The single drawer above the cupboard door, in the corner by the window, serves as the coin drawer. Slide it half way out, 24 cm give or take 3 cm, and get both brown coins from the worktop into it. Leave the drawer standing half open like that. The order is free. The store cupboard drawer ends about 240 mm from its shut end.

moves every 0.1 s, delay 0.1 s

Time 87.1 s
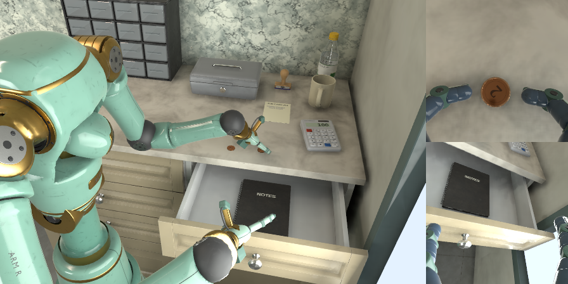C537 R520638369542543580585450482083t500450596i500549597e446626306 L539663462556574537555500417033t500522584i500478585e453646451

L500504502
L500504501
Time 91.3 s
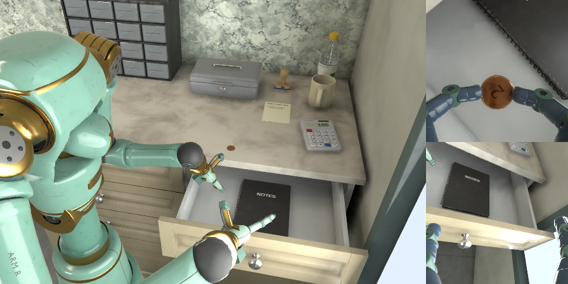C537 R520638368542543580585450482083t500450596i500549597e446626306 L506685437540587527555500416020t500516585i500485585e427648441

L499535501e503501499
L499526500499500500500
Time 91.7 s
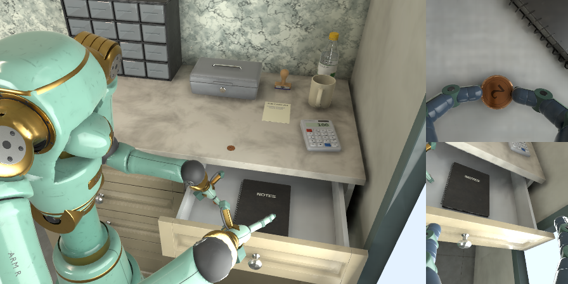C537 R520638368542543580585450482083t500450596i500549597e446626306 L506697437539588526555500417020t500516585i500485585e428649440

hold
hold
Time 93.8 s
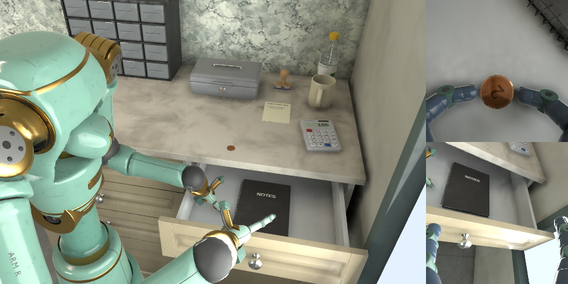C537 R520638368542543580585450482083t500450596i500549597e446626306 L506700437539588526555500417029t500520584i500480585e429649440

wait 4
L499500501
hold
hold
L499491501501500500500t500502500i500498500
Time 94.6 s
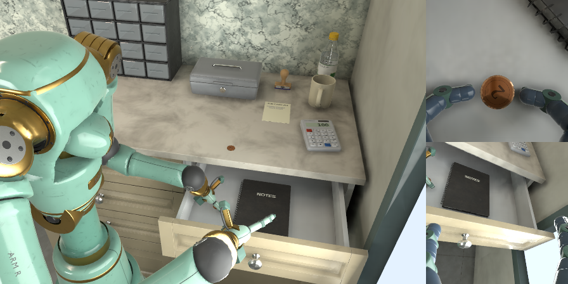C537 R520638368542543580585450482083t500450596i500549597e446626306 L506700437539588526555500417030t500521584i500480585e429649440

L499479501501500499500
L500463500502500497500t500501500
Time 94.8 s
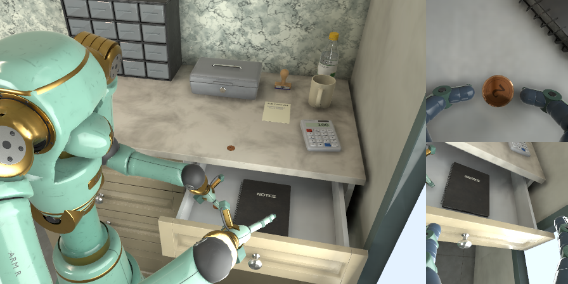C537 R520638368542543580585450482083t500450596i500549597e446626306 L506698437539588526555500417032t500522584i500479585e428649440

L500451500503500496500e495499503
L499446500503500496500e498499504
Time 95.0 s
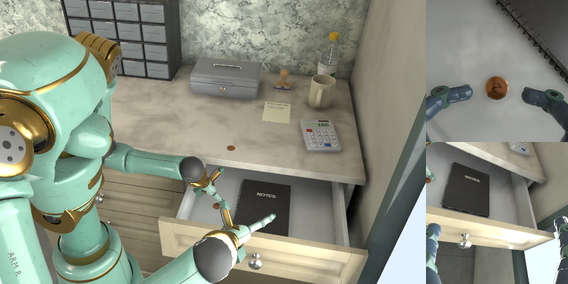C537 R520638368542543580585450482083t500450596i500549597e446626306 L506686437542586528555500417033t500522584i500478585e426648440

L499445501503500495500e502500502
L501445505503500495500e508501502
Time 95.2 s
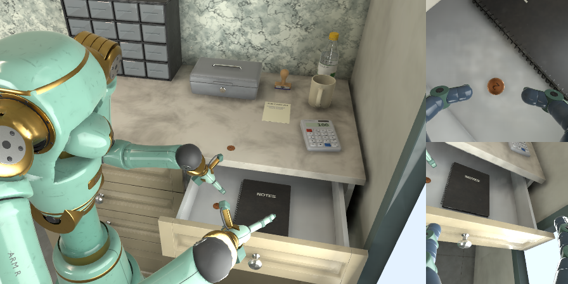C537 R520638368542543580585450482083t500450596i500549597e446626306 L506677437544585530555500417033t500522584i500478585e426648440

L504447512503500495500e514502505
L510458526503500495500e517500513
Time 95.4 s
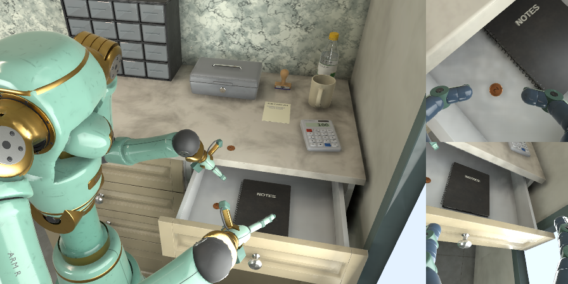C537 R520638368542543580585450482083t500450596i500549597e446626306 L506665439548582531555500416033t500522584i500478585e427648441

L515471538504500495500e517498520
L518486546504500495500e513496524
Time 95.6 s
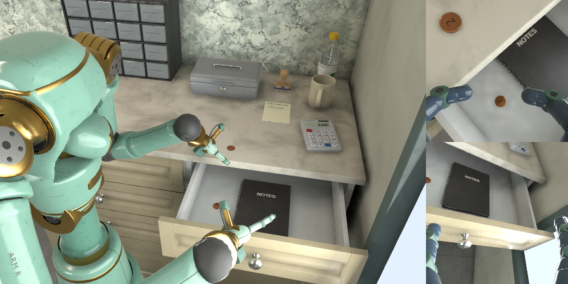C537 R520638368542543580585450482083t500450596i500549597e446626306 L509657445551579534555500416033t500522584i500478585e431649444

L519499547503500495500e507495524
L515512537502500496500e501495517
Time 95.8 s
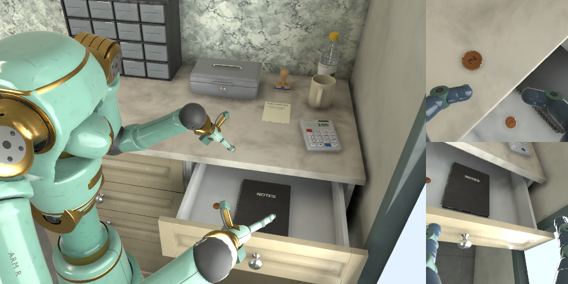C537 R520638369542543580585450482083t500450596i500549597e446626306 L515655458554576536555501416033t500522584i500478585e434647451

L509521524
L503520512
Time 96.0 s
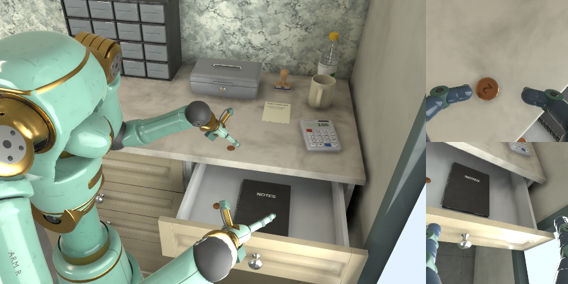C537 R520638369542543580585450482083t500450596i500549597e446626306 L517658463555575537555500416033t500522584i500478585e434647453

L500515504
L499508500
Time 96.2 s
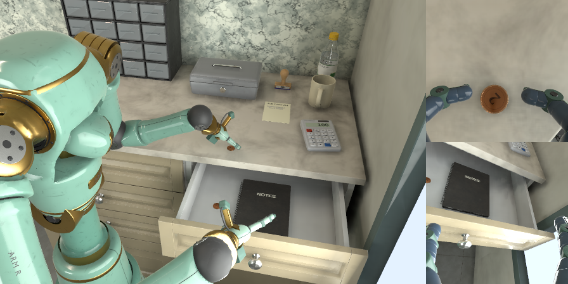C537 R520638369542543580585450482083t500450596i500549597e446626306 L517662465555575537555500416033t500522584i500478585e433646453

hold
hold
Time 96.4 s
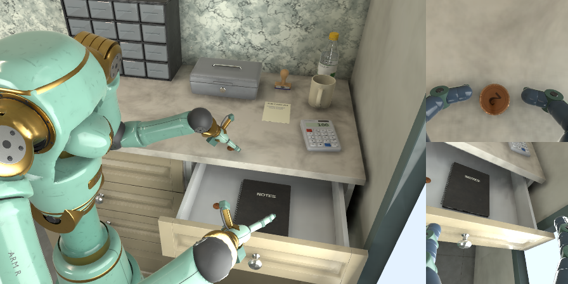C537 R520638369542543580585450482083t500450596i500549597e446626306 L517664464555575537555500416033t500522584i500478585e432646453

hold
L498500500
L497502500
L496503500
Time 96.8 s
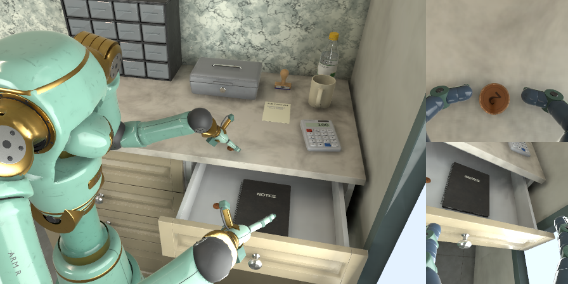C537 R520638369542543580585450482083t500450596i500549597e446626306 L517664464555575537555500416033t500522584i500478585e432646453

L497504500
L499505500
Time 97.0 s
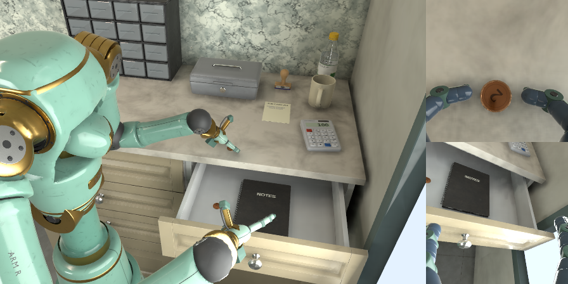C537 R520638369542543580585450482083t500450596i500549597e446626306 L517665464555575537555500416033t500522584i500478585e431646453

L499505500
L499505500
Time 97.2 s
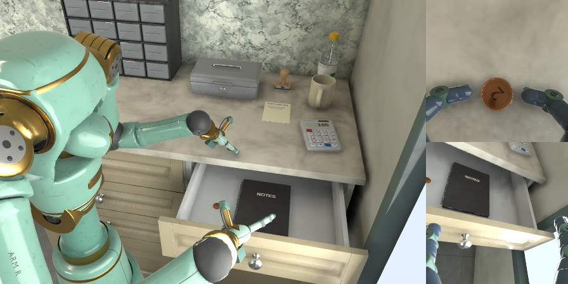C537 R520638369542543580585450482083t500450596i500549597e446626306 L516666464555575537555500416033t500522584i500478585e431646452

L499505500
L499499500500500500500
